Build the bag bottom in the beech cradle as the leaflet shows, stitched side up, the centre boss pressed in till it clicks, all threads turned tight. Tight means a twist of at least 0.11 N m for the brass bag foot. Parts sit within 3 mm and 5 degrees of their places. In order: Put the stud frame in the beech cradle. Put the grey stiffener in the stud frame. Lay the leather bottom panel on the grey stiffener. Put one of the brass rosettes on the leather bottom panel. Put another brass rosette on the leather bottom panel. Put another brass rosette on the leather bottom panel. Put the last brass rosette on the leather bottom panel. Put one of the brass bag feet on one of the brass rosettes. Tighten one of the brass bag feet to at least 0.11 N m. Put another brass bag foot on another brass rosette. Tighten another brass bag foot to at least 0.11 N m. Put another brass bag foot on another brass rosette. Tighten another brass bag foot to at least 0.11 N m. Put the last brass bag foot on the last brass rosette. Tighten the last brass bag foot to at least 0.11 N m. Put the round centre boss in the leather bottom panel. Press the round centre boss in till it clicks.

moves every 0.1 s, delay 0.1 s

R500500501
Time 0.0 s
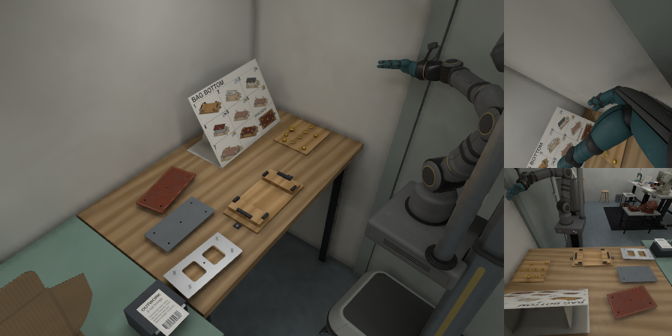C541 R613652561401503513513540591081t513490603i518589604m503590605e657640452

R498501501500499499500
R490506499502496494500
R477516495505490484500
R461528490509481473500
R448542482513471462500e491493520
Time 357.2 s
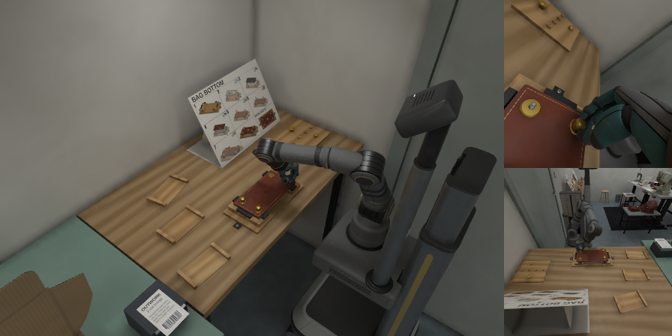C541 R534740509501600499584500554007t508528604i519552606m505543603e585685463

R498499505501472501500t502498500i500502500m501503500e528486517
R498499504501468501500t503495500i500505499m501511501
R498499504500465501500i500504500m501515503e535486528
R497502504500462500500t502497501i501502500m502518505e533493507
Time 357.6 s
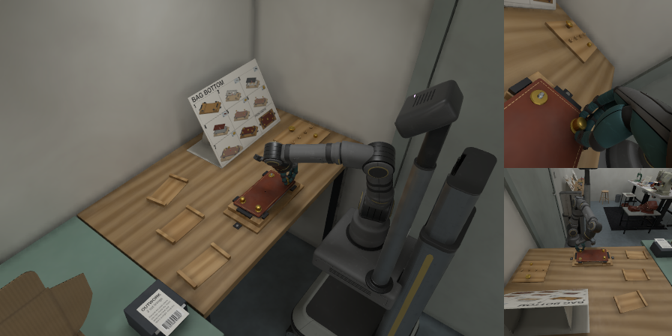C541 R534740509500600500565500576013t510524604i519556605m505544601e593681468

R497503504500457499500t502499501i501499500m502518505e532500483
R499502501500454499500m500504502
R501499500500452500500m499497500
R501498501500462501500
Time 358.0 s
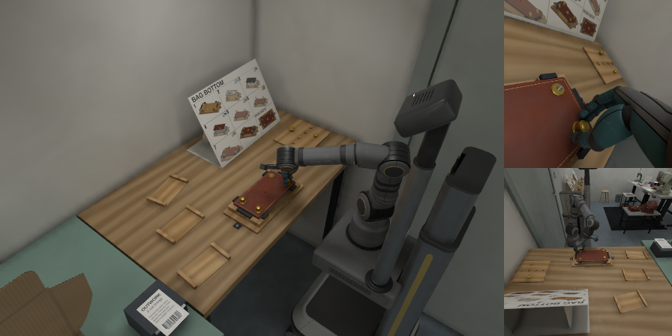C541 R534741510501600499523500597023t512522605i520556605m506561606e603680467

R500498501501477501500m500496499
hold
hold
R500500501
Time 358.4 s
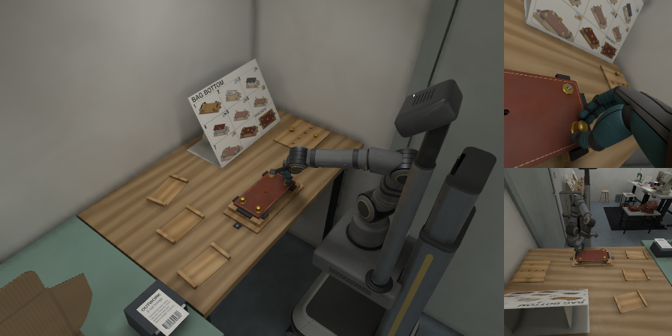C541 R534740510500600500496500600021t513522605i520556605m506556605e611682461

hold
Rt500505500i500497500m500496500
R501500500499501500500t500506500i500496500m500495500
R501500500499502500500i500496500m500495500
R501500500499504500500t500500499i500495500m500495500
R501500501500506500500i500495500m499500500
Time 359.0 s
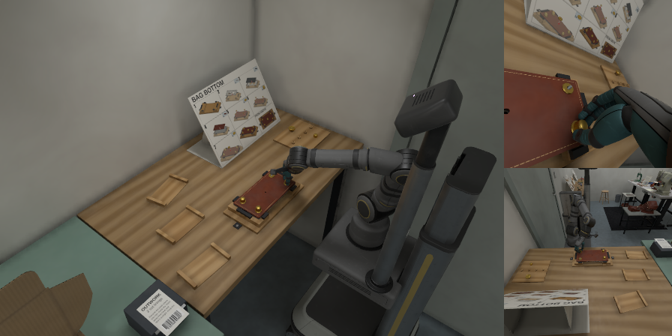C541 R534740510500600500497500600014t513526605i520552605m506552605e611682461

R500500501500510500500t500502499i500498500m500499499
R500500500500516499500t501513497i499497499m500496498
R500500501500527499500t501518495i498496498m500493497
R500500501500536499500t501513497i499497498m499495498
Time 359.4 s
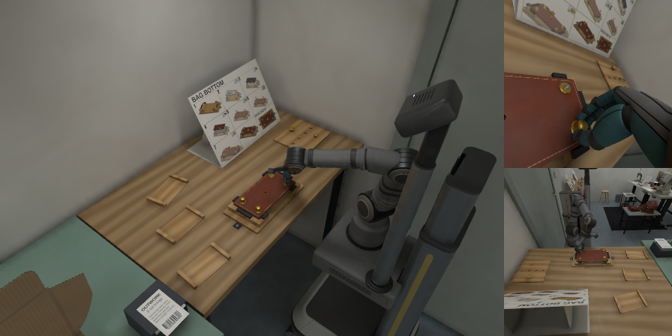C541 R534740510500600500505500600013t513525604i521550606m505551605e609681462

R500500502500537500500t502513496i499495498m499494498
R501499502500534501500t504515495i499493498m499492497e476495538
R501498502500532501500t505518493i498492497m500491496e476501513
R501498502500533501500t507520492i498491496m500490495
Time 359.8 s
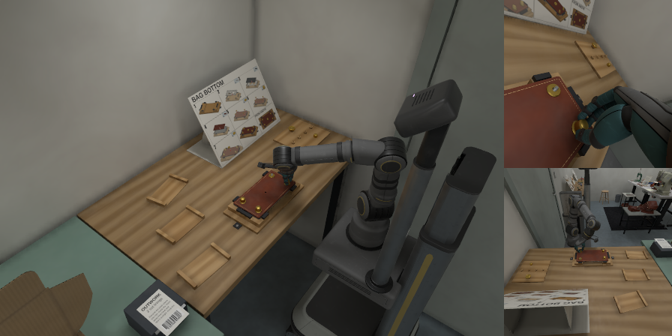C541 R534741510501600500544500590010t510528604i520550605m505550605e600679472

R500499502500536500500t507521491i498490496
R500500501499538499500t508522491
R500501502499533499500
R500501502499522500500t511521492
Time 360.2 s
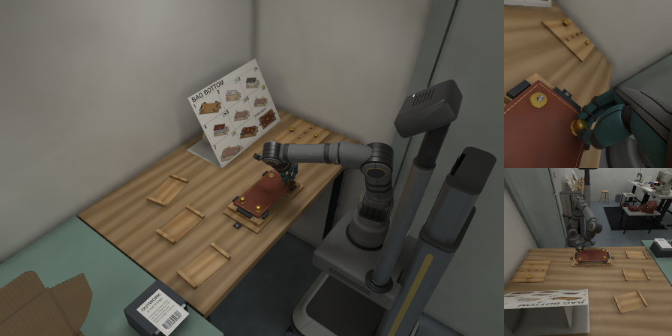C541 R534740510500600500571500570007t508529604i521549605m506549604e590682466

hold
hold
Rt514521492i497490496m499491496
hold
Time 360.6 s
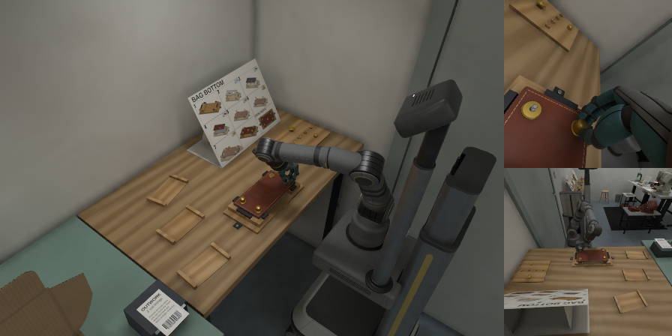C541 R534741510500600500586500550006t506530603i521549605m506549604e584685463

Rt513517494i497492497m499493497
Rt505507499i499497499m500497499
Rt500499500i500501500m500501500
Rt500499500
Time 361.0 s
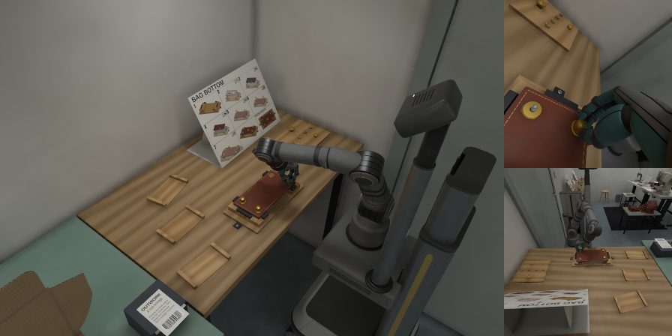C541 R534741510500600500586500550007t506530604i521549605m505549604e584685463

Rt501499500i500502500m500502500
Rt501498500i500502500m500503500
Rt502495500i500505500m501506500
Rt505490500i500509500m500509500
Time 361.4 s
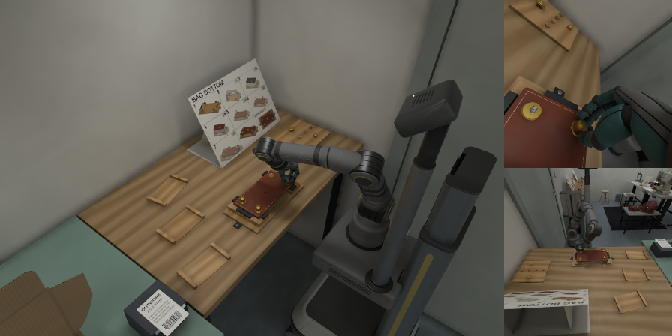C541 R534740510500600500586500550013t505526604i521552605m505552605e584685463

Rt507491500i499507500
Rt505495500
Rt503499501
hold
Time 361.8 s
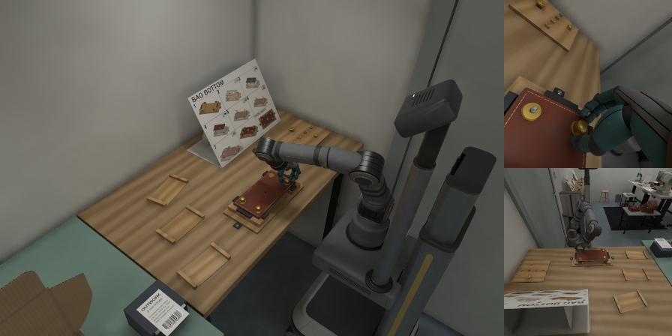C541 R534740510500600500586500550029t512518604i520560605m505560605e584685463

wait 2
R500499501
R500494501
R500487502
R503483507500496500500e507494508
R506481514500492500500e513491513
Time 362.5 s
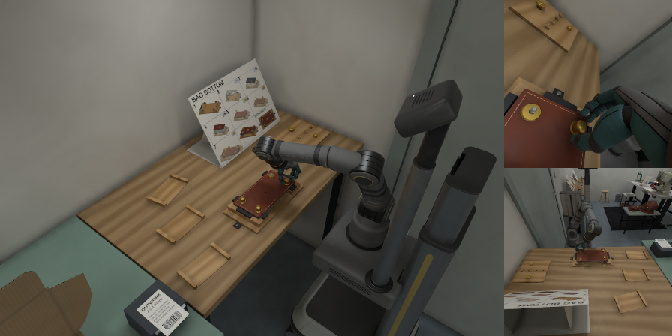C541 R534739510500600500586500550029t512519605i520560605m505560605e584685464

R511484524500486500500e521487520
R515488533500482500500e529485527
R518493540500478500500e534485532
R519499544500476499500e530490521
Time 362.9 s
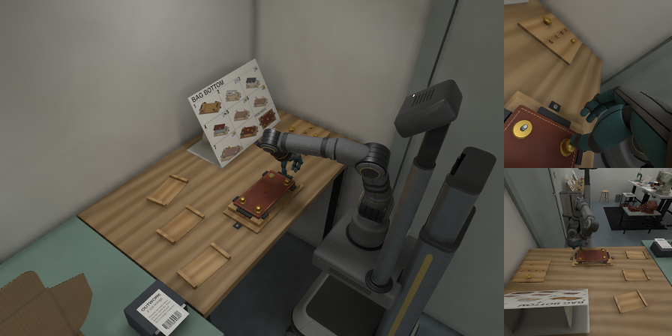C541 R537733516500600500579500561029t512519605i520560605m505560605e590682469

R519502545500476499500
R519503545500476499500
R520501545500475500500
R521500546501475501500
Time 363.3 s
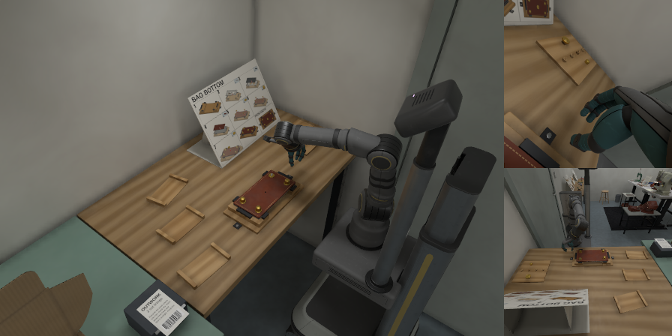C541 R543733530500600499560501580029t512519605i520560605m505560605e599679473

R521499546501475501500
R520500545501475501500
R520500545501475500500
R520500545501475500500
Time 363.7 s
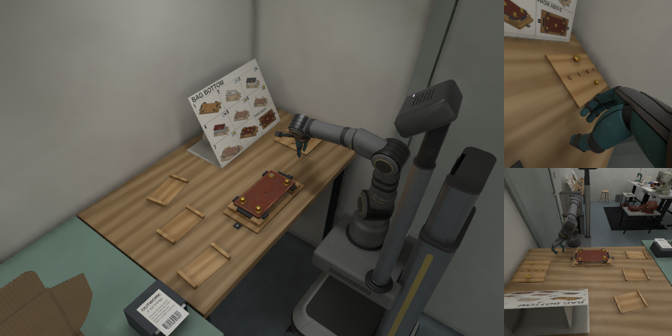C541 R549734545500600499536501593029t512519605i520560605m505560605e602679469

R521500546501476500500
R520500546501476501500
R520501546501476501500
R520502546501475501500
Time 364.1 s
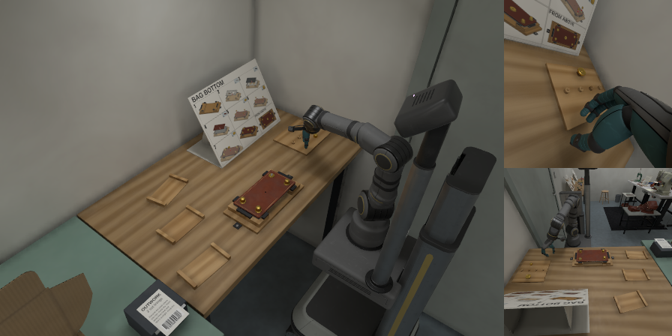C541 R556734560500600499508501600029t512519605i520560605m505560605e604679472

R520504545501475500500
R520507544501475500500
R520510544501475500500
R519513543501475500500
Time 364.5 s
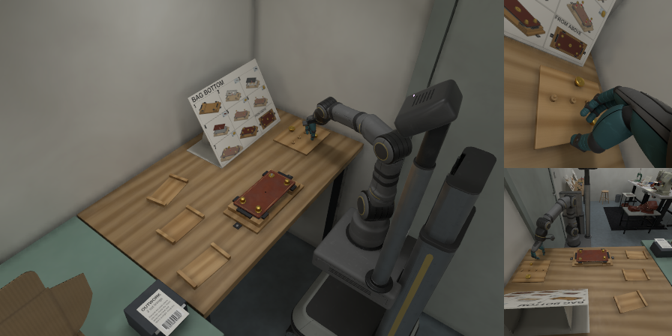C541 R562735574500600499480501598029t512519605i520560605m505560605e605678481

R519515541501477500500
R517515537501478500500
R514513530501483500500
R509510521501487500500
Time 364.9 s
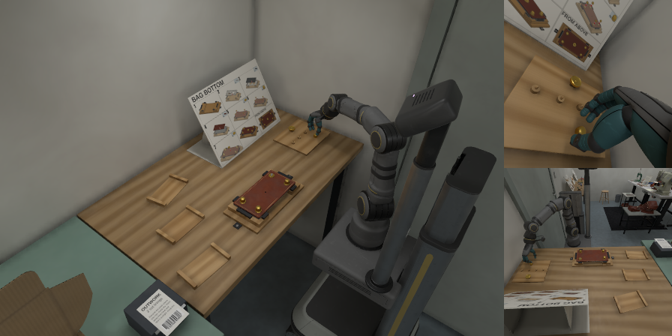C541 R567739586500600499457501590029t512519605i520560605m505560605e605678493

R505506512
hold
hold
hold
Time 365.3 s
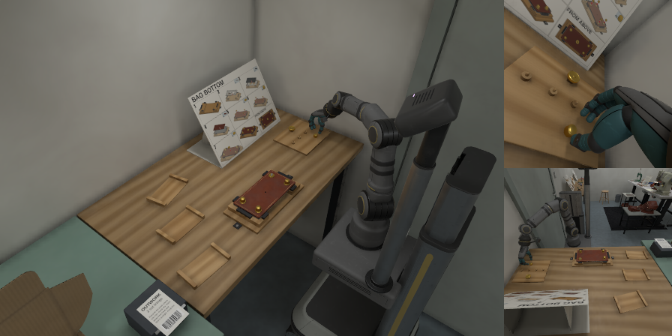C541 R570742593500600500445500583029t512519605i520560605m505560605e605679499

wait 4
R499500500
hold
hold
R500503500
R500507500500499500500
R500512500
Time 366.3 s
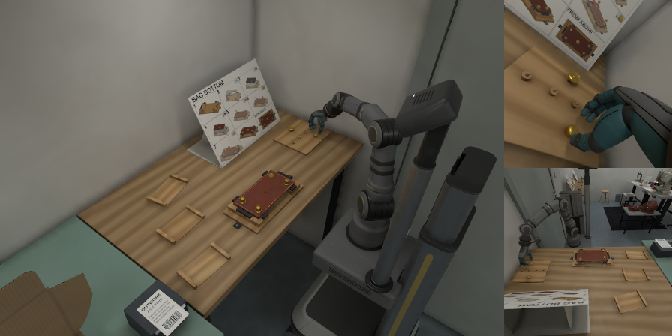C541 R570742593500600500445500583029t512519605i520560605m505560605e605679498

R499516500
R499516500
R500513500
hold
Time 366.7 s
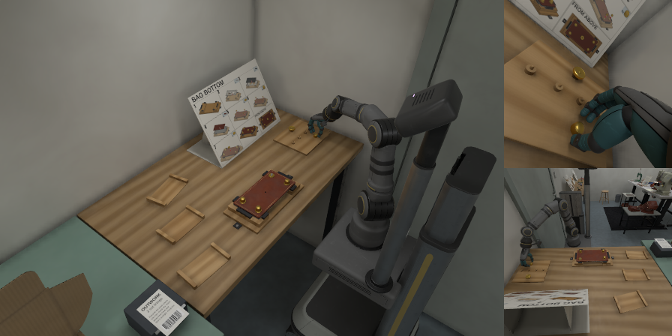C541 R570747593500600500444500583029t512519605i520560605m505560605e605680500

hold
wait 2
Rt500507500i500497501m500496501
hold
Ri500496500m500495500
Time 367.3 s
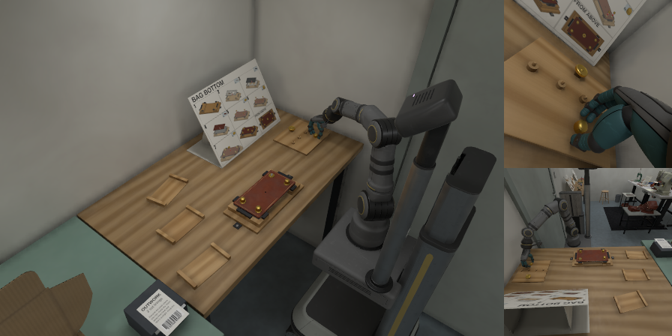C541 R570749593500600500444500583027t512519605i520559605m505559605e605680500

Rt500506500i500494500m500494500
Rt500506500i500494500m500494500
Rt500506500i500495500m500495500
Rt500502500i500494500m500499500
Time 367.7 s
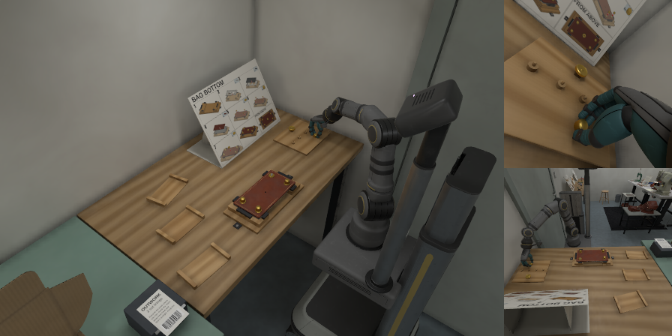C541 R570748593500600500444500583016t512526605i520554606m505553606e605680500

R499501501t501505498i499498499m500498499
Rt501509497i499497499m500496498
Rt502514496i499496498m500494498
Rt501513496i499494498m500494498
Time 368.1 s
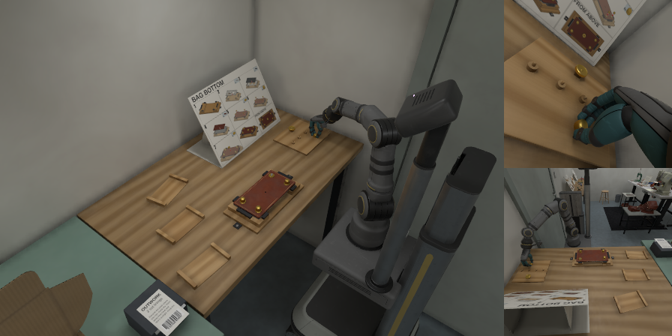C541 R570748593500600500444500583012t512527605i520551606m505551606e605680500

hold
Rm499494497
hold
hold
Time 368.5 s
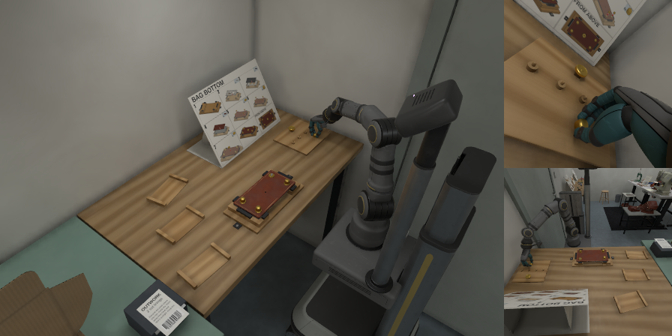C541 R570749593500600500444500583010t512529605i520551606m505551605e605680500

R500496500
R500491500
R498486498500497500500
R496483495500494500500
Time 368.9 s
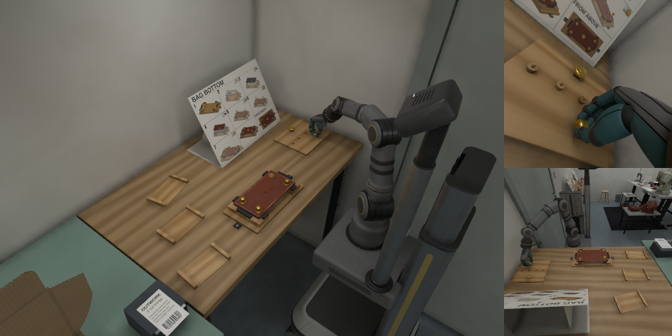C541 R570747593500600500444500583009t512529605i520551606m505551605e605680500

R492480490500488500500
R489478485500484500500
R484480478500480500500
R481484473499478500500
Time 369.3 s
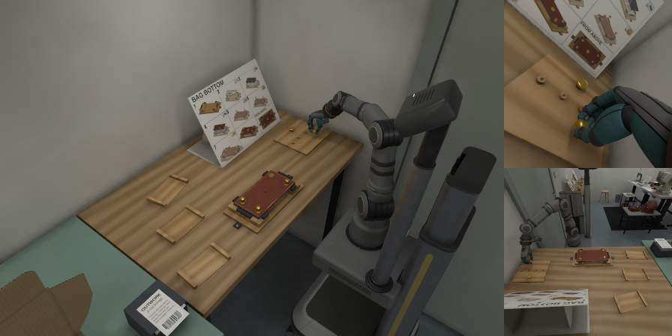C541 R568742590500600500436500576009t512529605i520551606m505551605e605679497

R478489469499477500500
R477493468499476500500
R477495467500476500500
R476496466500476501500
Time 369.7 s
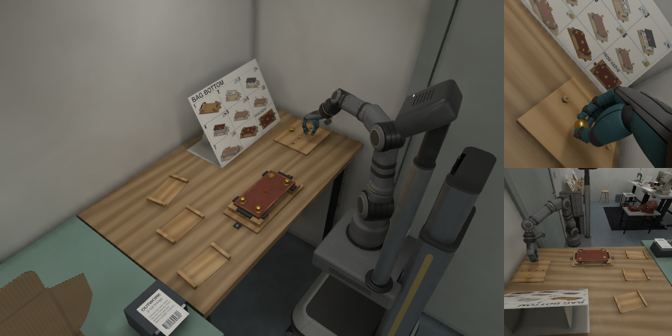C541 R561737579500600500417500555009t512529605i520551606m505551605e605678494

R476496466499476501500
R476496466499476500500
R476495466499477500500
R476495466500477500500
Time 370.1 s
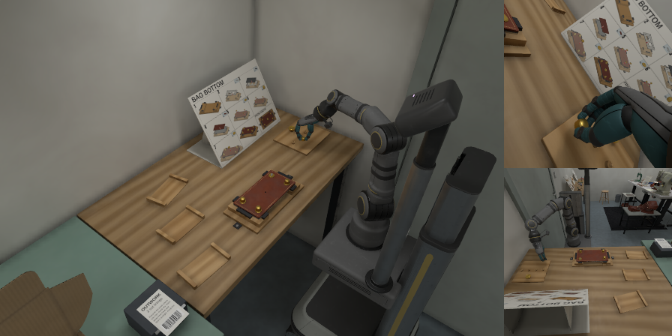C541 R553736568500600500405500530009t512529605i520551606m505551605e605678490

R476495466500477500500
R476496466499476500500
R476496467499476500500
R476496467499476500500
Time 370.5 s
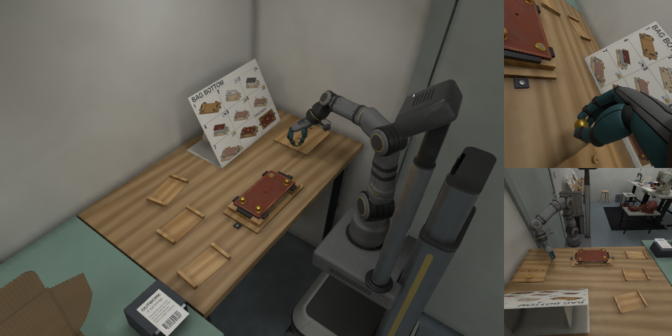C541 R545734556500600500400500505009t512529605i520551606m505551605e605678488

R476496466500476500500
R477497466500477500500
R477498466499477501500
R476498466499477501500
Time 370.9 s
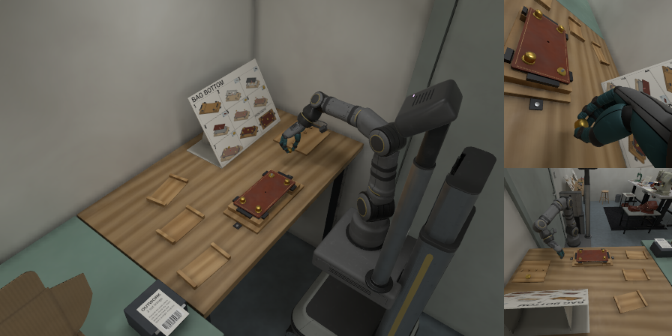C541 R538733545501600500403501478009t512529605i520551606m505551605e604678489

R476498467499476500500
R476498466500476500500
R476499466500476500500
R476499466500477501500
